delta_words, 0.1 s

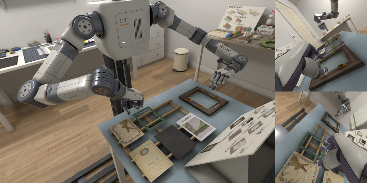R -52 447 515, 2 100 2, 82 -3 58, 19, tips 15 23 125, 15 70 125, 6 44 75, -10 40 66, -21 39 59. L 386 505 738, -52 79 -34, 65 62 44, 18, tips 15 -24 124, 15 -70 125, 7 -43 74, -10 -40 66, -22 -39 59. Base. Camera 571, -4 57 82, 100 7 0

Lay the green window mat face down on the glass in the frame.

R right 48 down 10 away 35 tipnear 5 tipleft 7 open 1t500500500i500500500m500500500r500500500l500500500 L right 32 up 21 away 6 tipaway 3 ccw 1 tipright 4 close 1t500500500i500501500m500500500r500500499l501500500 B500500500
